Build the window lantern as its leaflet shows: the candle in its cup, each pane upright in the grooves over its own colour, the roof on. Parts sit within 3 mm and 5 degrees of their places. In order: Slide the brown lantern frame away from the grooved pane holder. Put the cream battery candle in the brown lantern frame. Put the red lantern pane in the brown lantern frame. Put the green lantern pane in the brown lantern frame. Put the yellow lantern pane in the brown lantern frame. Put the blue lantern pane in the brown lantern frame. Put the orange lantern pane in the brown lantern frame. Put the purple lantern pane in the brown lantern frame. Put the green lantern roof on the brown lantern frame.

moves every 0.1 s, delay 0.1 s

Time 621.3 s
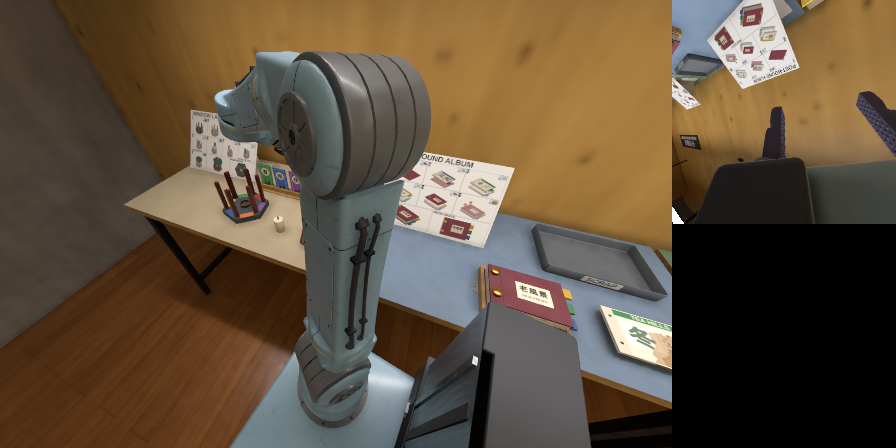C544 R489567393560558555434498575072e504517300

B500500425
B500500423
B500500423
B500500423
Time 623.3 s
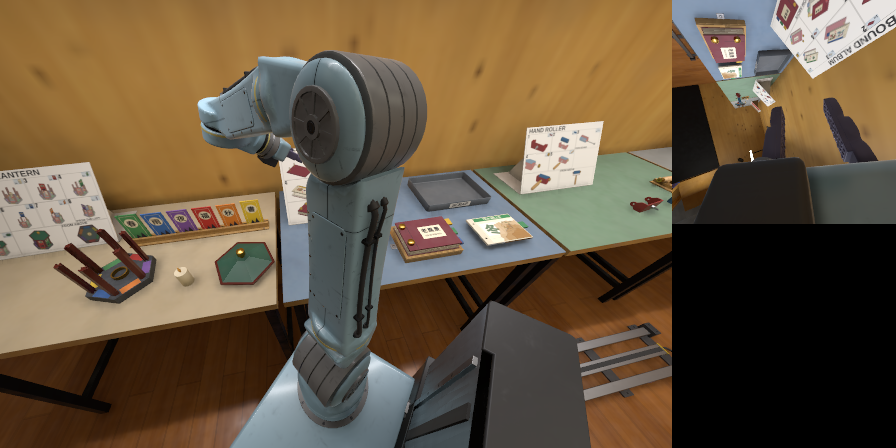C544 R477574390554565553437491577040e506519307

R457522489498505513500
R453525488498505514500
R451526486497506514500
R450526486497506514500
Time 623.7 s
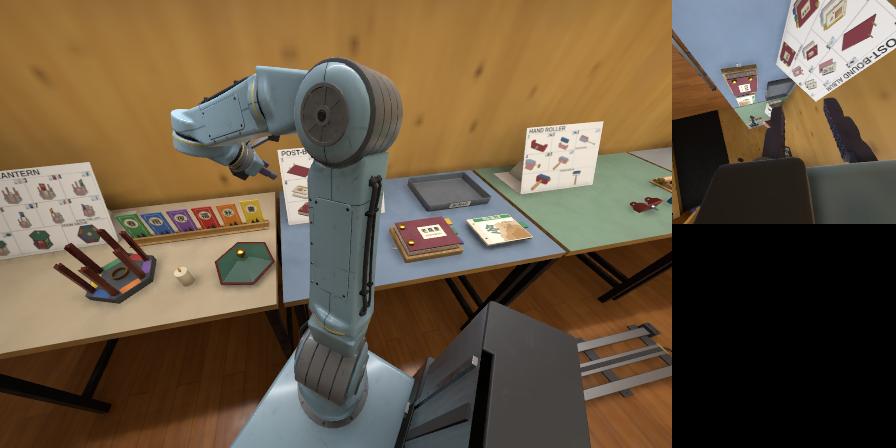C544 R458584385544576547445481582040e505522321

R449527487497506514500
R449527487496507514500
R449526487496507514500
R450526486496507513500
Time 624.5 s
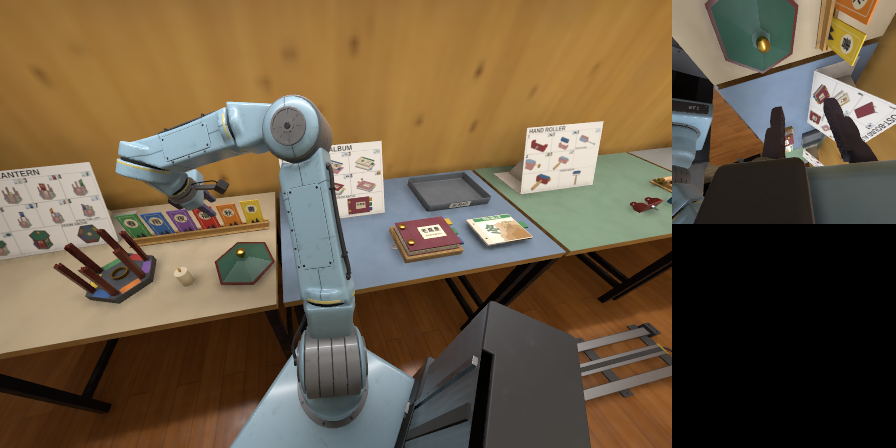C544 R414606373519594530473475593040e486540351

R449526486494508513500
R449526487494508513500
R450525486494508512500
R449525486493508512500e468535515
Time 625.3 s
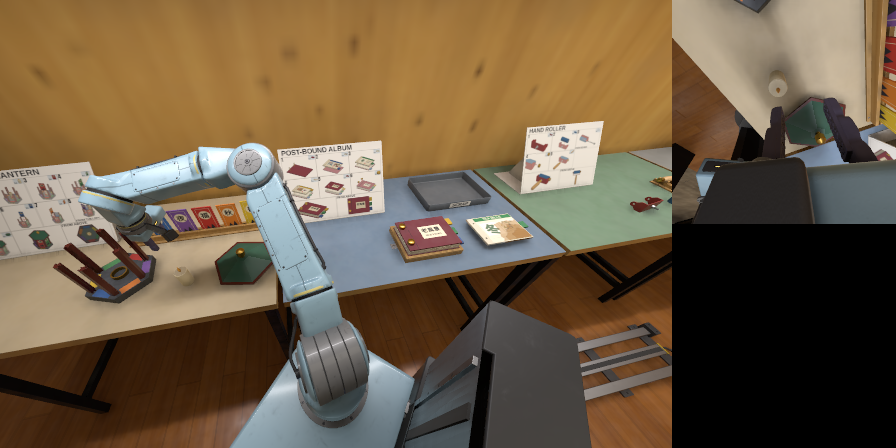C544 R370628360489599510503491600040e458566365

R462518491494506508500
R475511494496504506500
R489505498
hold
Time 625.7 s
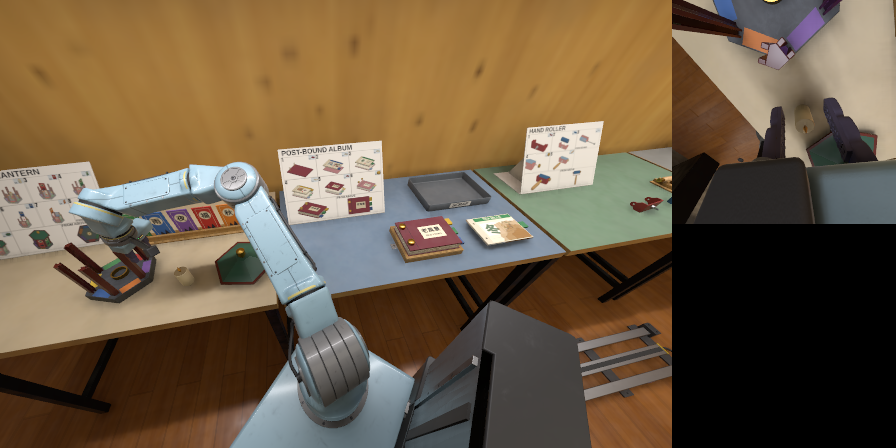C544 R356635356480598502511500599040e447578365

hold
hold
hold
R492503498
R483507497500501501500
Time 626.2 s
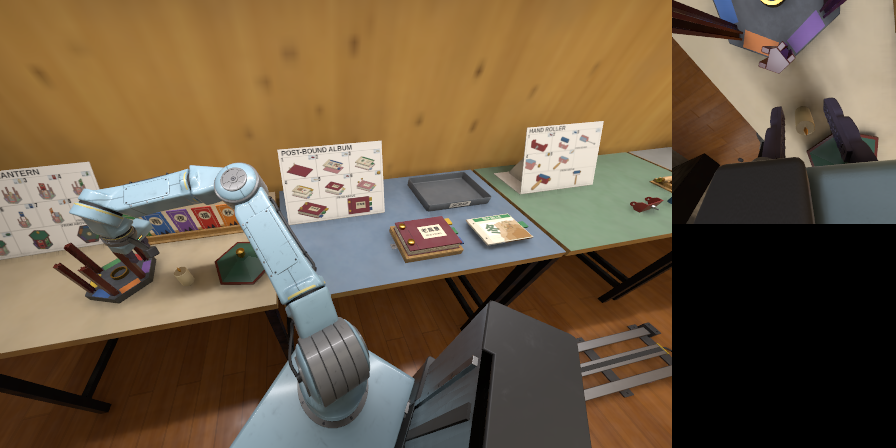C544 R355635356480598502511500599040e447578365

R477511497
R476512499500501500496
R478511501
R483508503
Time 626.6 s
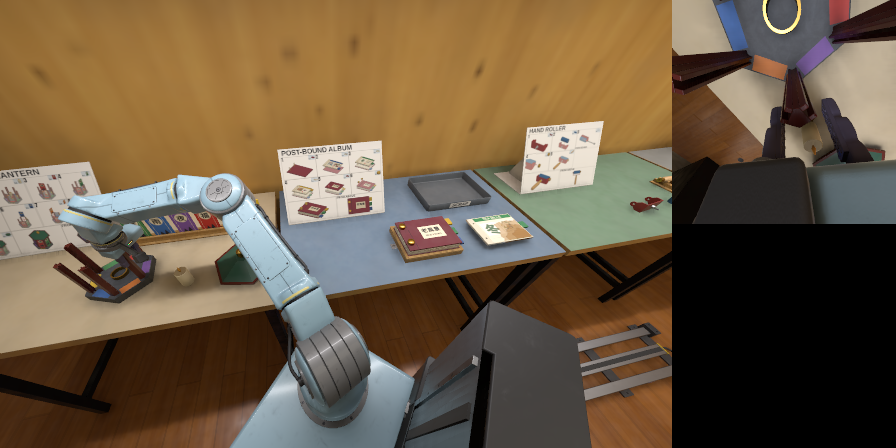C544 R346640355479598502512500599036e439583361

R492504504
R497501504
hold
R500500501
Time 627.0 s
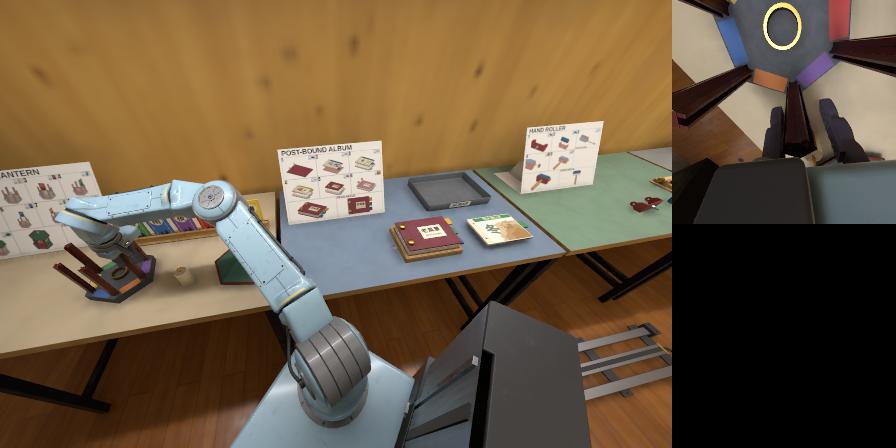C544 R342641357479598502513500599036e435586359

hold
R500500501500500500476
hold
hold
hold
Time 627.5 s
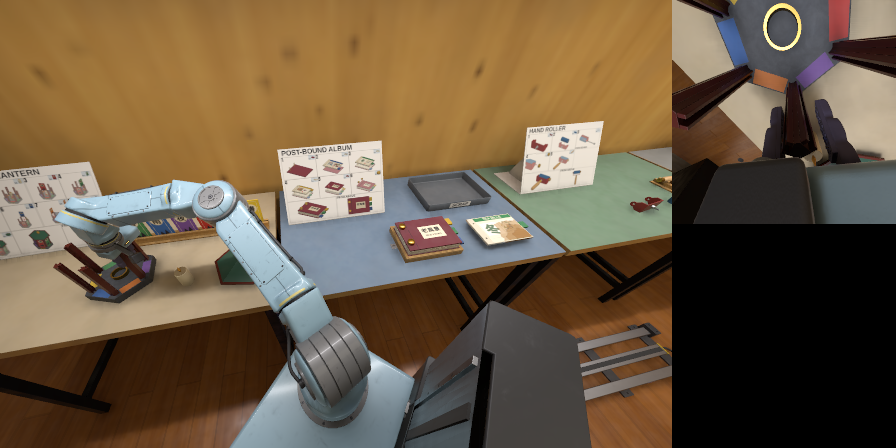C544 R342641357479598503512500599032e435586359

hold
hold
R502500500
R507498495500503500500
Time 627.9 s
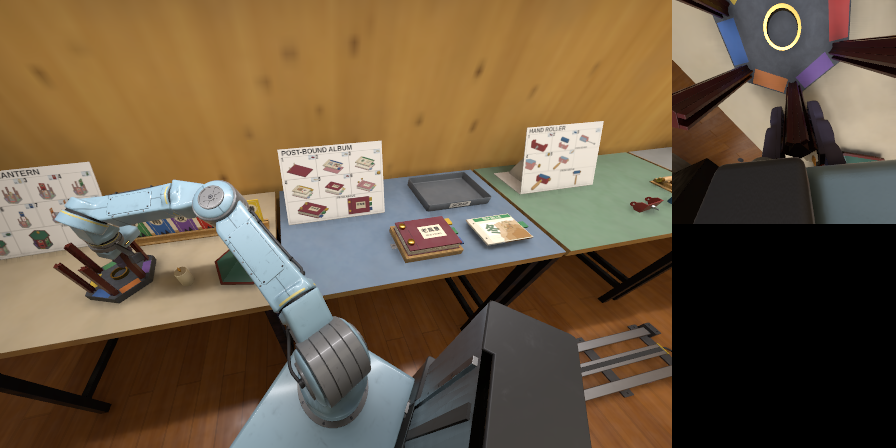C544 R342641357479598503512500599024e435586359

R513496488500506500500
R518496482500508500500
R519495480500509500500
R519495480500510500500
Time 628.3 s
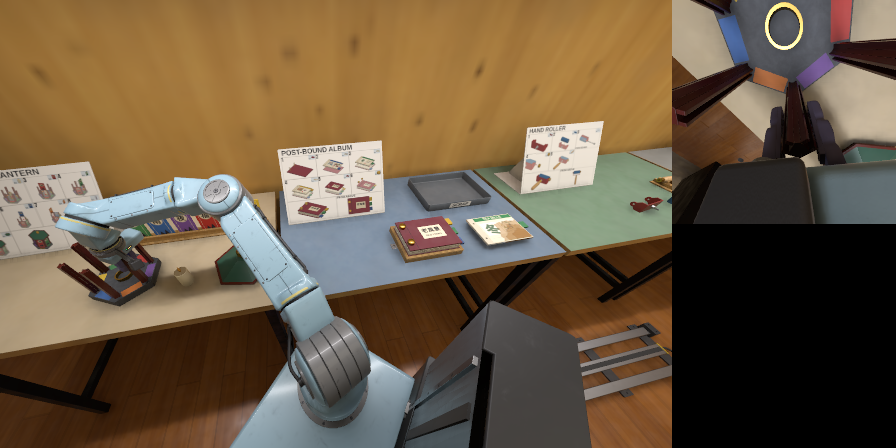C544 R348641352480598505522500598024e438583361

R519495480500509500500e511490504
R520495480500508500500
R519495481500508500500
R519495480500508500500
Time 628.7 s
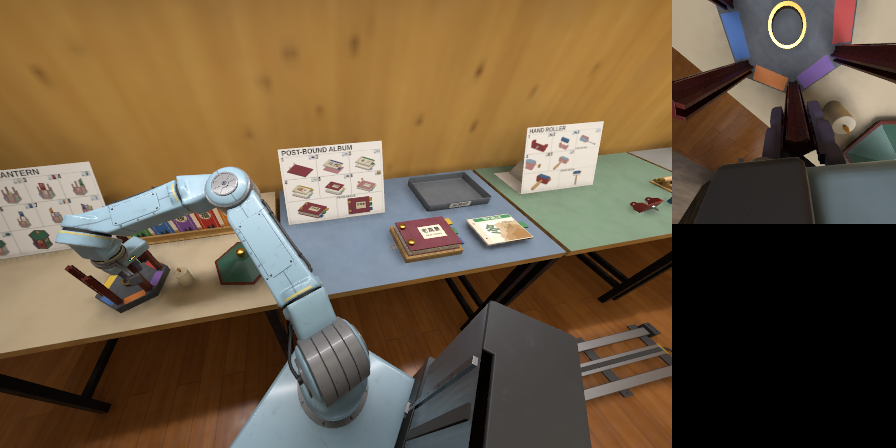C544 R355641344480598507534500594024e443579362

R519496480500507500500
R518497483500506500500
R516499484500505500500
R510499490
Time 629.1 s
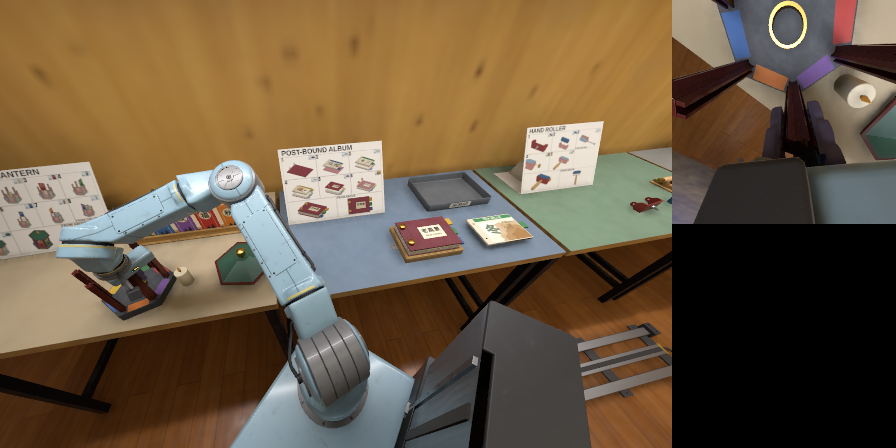C544 R362641337481598509544500590024e446576363

hold
hold
R500499499
R500500500500500500514
R499500500
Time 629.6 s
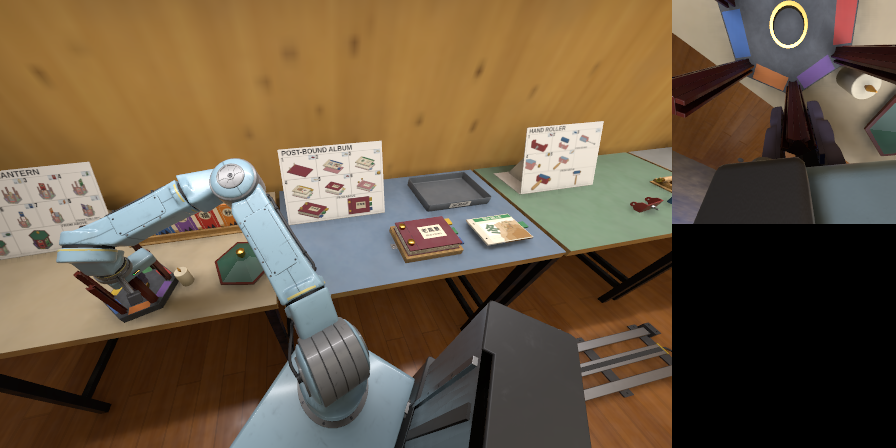C544 R364641336481598510545500590024e447575363

hold
hold
R501499499
R505493494
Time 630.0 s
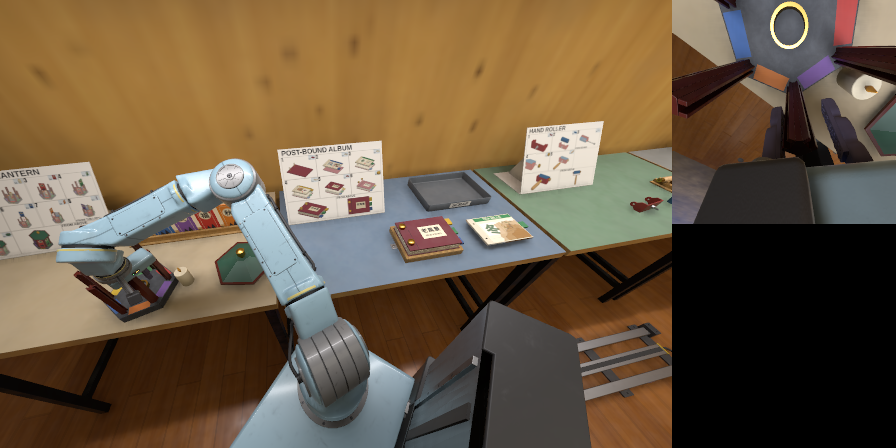C544 R363641336481598510545500590038e447575363

R510486489
R513481489501497499500
R513478491502492499520
R509479495504480498500
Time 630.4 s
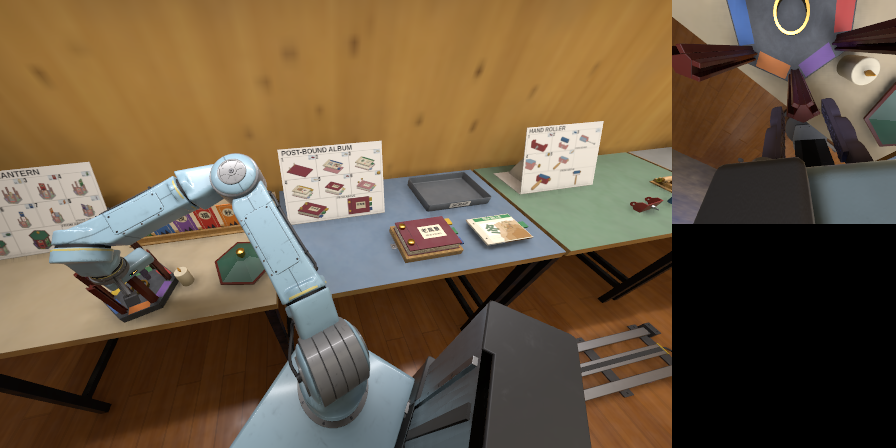C544 R367636332481598510543499590038e449570362

R504482499506469497500e506490497
R502486504507464496500e506493499
R504488509508463496500e508493500
R507493512508464496500
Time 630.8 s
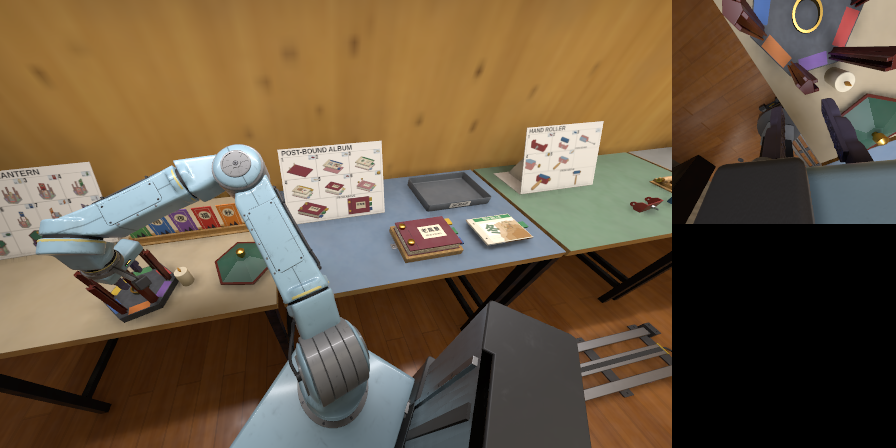C544 R370628332481598510504490599038e453565361

R507497514508464496500
R507500515508464496500
R508500516508463496500
R508500516508463495500
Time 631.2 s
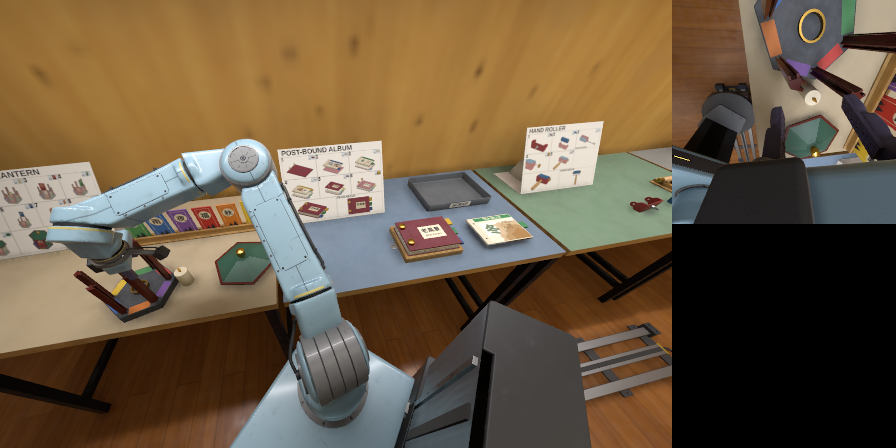C544 R372626337481597512451480585058e457563362

R508500516508463495500
R508500515508464495500e511501507
R508500516508464496500
R508500515507464495500
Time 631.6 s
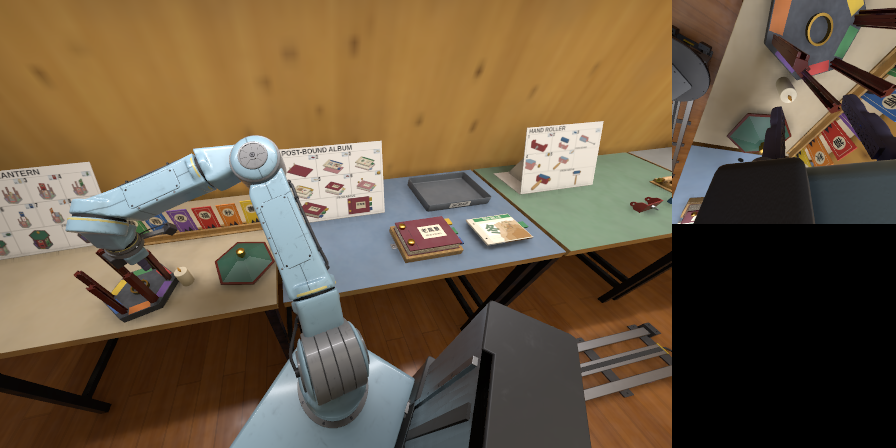C544 R376626344481597513413478543058e462562364

R508500515508463495500
R508500516508463495500
R508500516508464495500
R507501515508464495500
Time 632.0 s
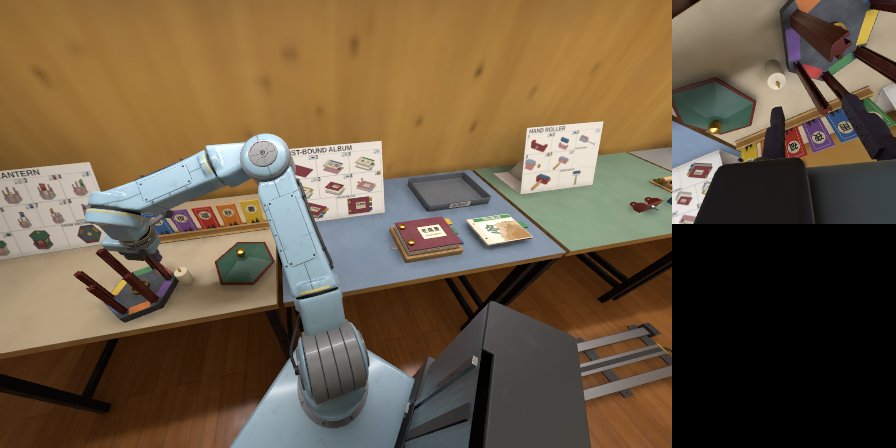C544 R379626351481597514402483489058e467562366

R507502515508464495500
R507504515508464494500e509504506
R507508514507466494500
R506517512504478496500
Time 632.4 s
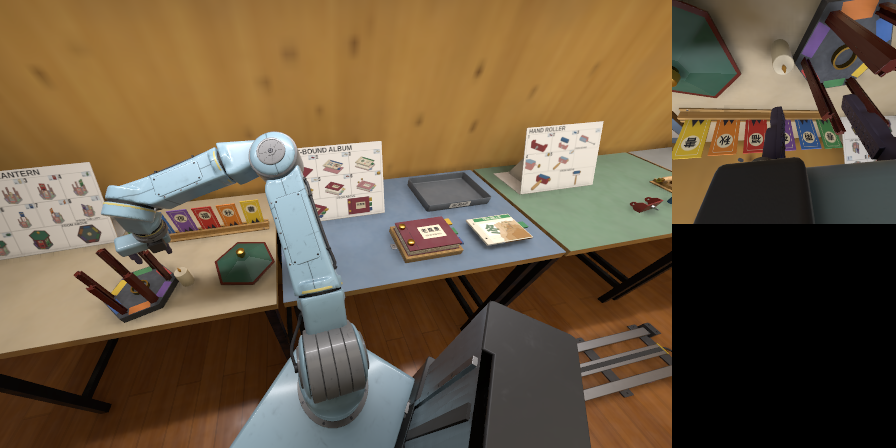C544 R382627358481597515422495438058e471562367

R505525510502490499500
R503529507
R501525502
R500516500500500500500
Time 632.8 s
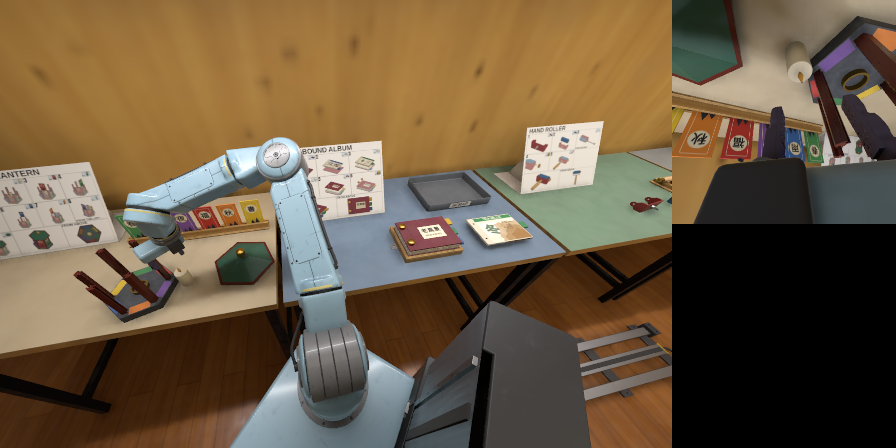C544 R385637362481597515437500422058e472567371

hold
hold
hold
R499509500
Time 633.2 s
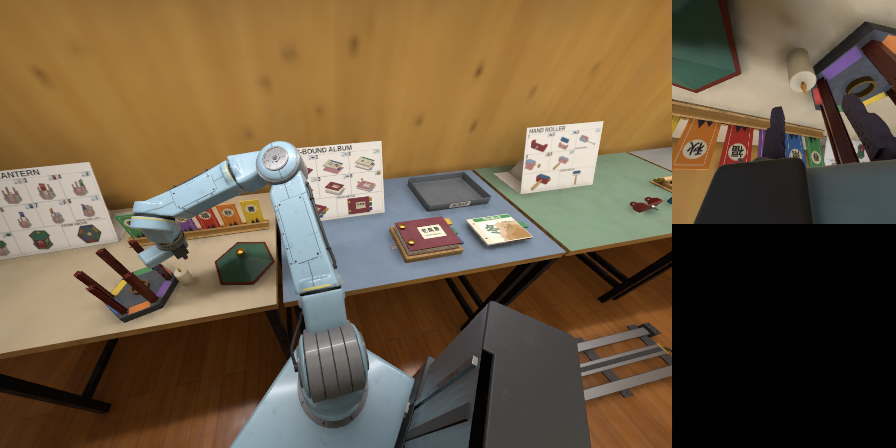C544 R385641362481597515437500422058e471569372

R497519501500500500492
R495527502
R494528502
R495525502
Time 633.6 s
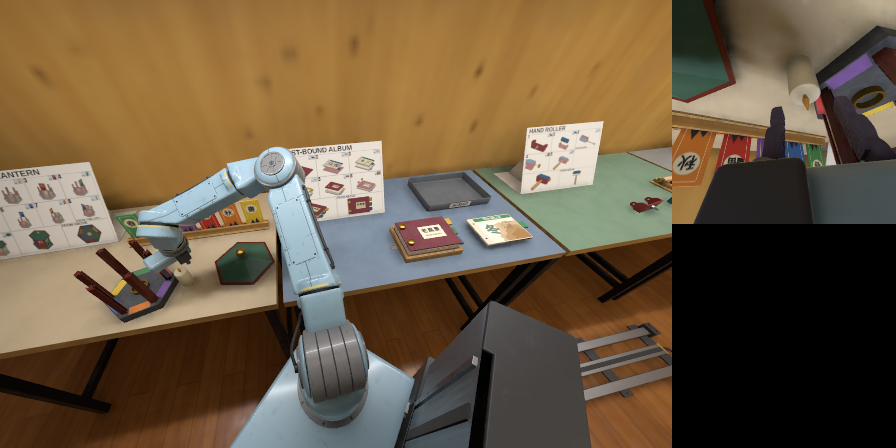C544 R383649363481597515437500422050e469573373

R495519502
R496510499
R497503497
R498500498
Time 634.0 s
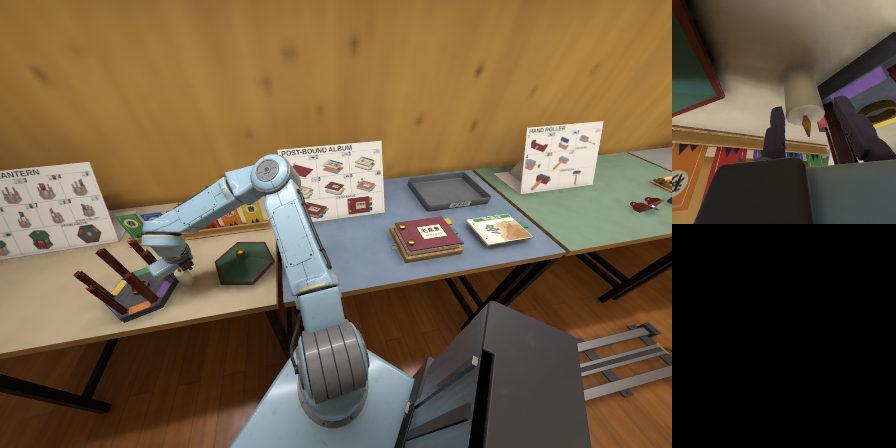C544 R381656363481597515437500422050e465578375

hold
R500500500
R500500500500500500478
hold
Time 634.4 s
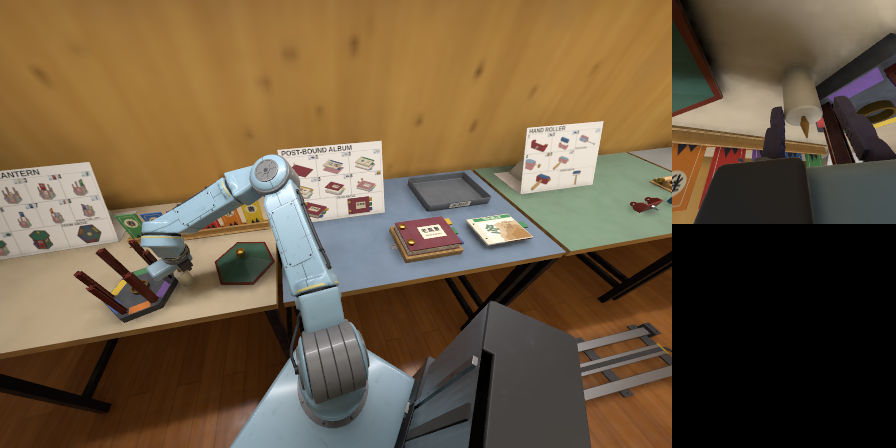C544 R381656362481597515437500422050e465578374

R500500500
hold
hold
hold
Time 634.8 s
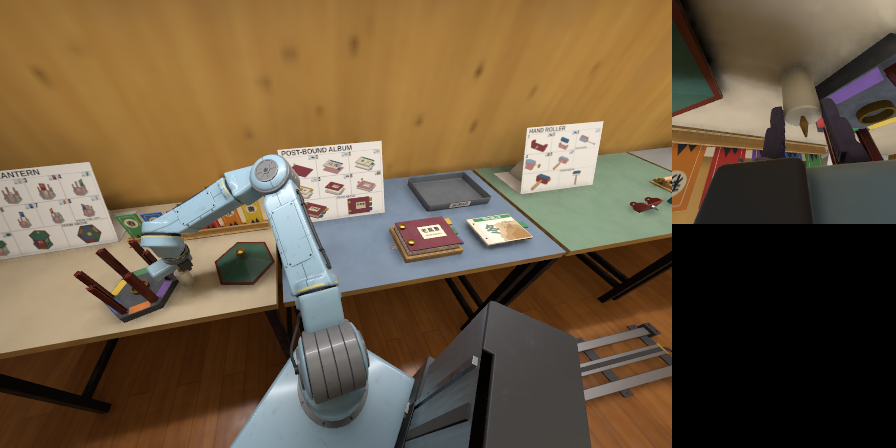C544 R381656362481597515437500422037e465578374

R500498500
R500487500e503495499
R500473500e506487496
R501460500e508478492
R500451500e508474489
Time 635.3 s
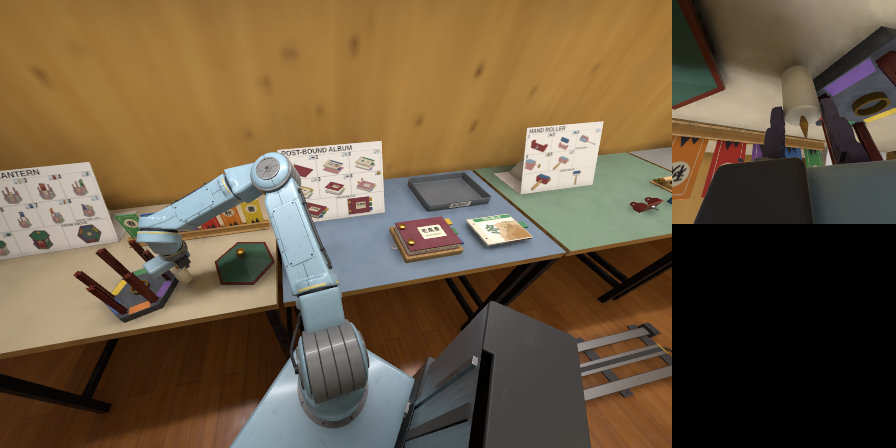C544 R381650362481597515437500422037e466575374

R500447500
R500447500
R499449500
R496452499500501499500
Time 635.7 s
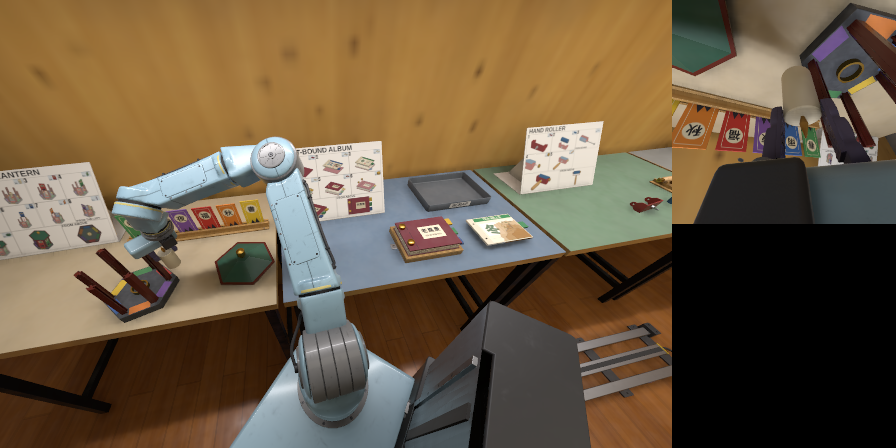C544 R381629362481597515437500422037e470564368

R490463496500504499500
R484475493500508500500
R479487492500513500500
R477494491500516500500
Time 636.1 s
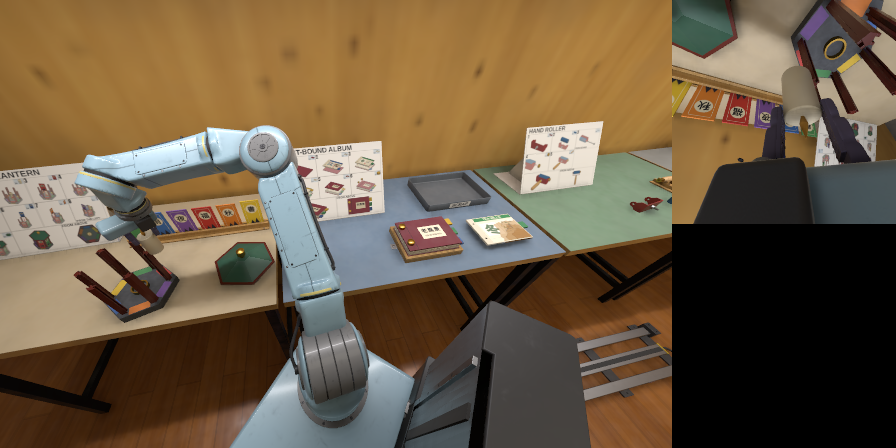C544 R377612361482597516432500427037e467556361

R475498490501517500500
R476499490501518500500
R476500490500518500500
R476501490500517500500
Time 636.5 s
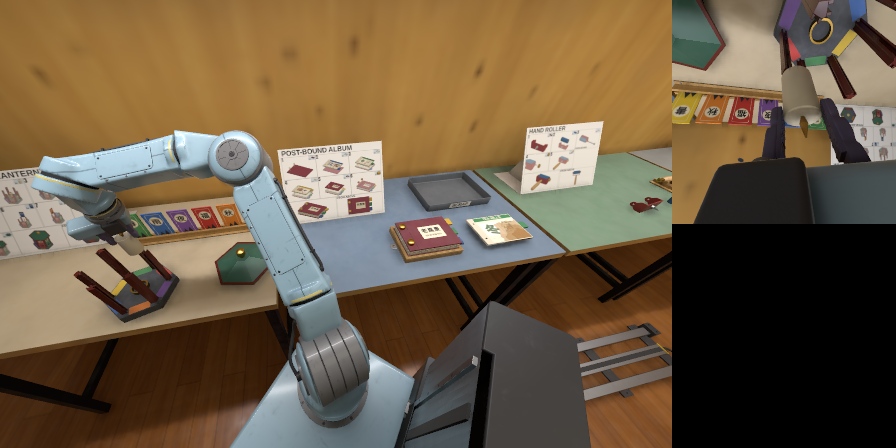C544 R367610356487597520416500446037e454556355

R476501490500517500500
R477502490500517501500
R481510492501513501500
R486518495501508500500
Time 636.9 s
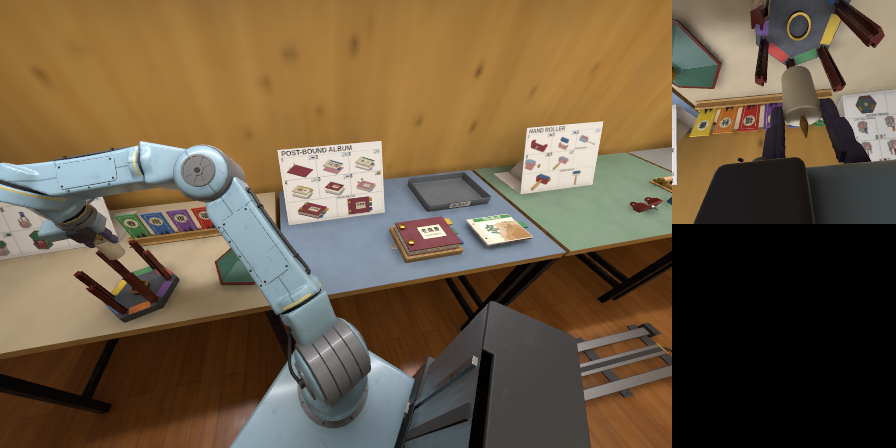C544 R356611352493597523405500470037e442560347

R492522497500504500500
R498523499
R501515500
hold
